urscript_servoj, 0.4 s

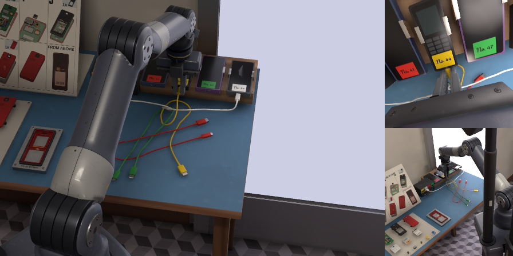R joints -25 62 48 0 70 -10, 615 262 54, 0 1 -100, 58 -81 0, 8. Torso joints 517. Base. Camera -308 -680 1193, 52 50 -70, 70 -71 1
servoj([-0.4378, 1.0751, 0.8451, 0.0053, 1.2171, -0.1827])
rq_move(236)
set_torso([0.517])
set_base([0.000, 0.000, 0.0000])

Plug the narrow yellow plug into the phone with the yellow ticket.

servoj([-0.4371, 1.0743, 0.8480, 0.0052, 1.2158, -0.1832])
rq_move(200)
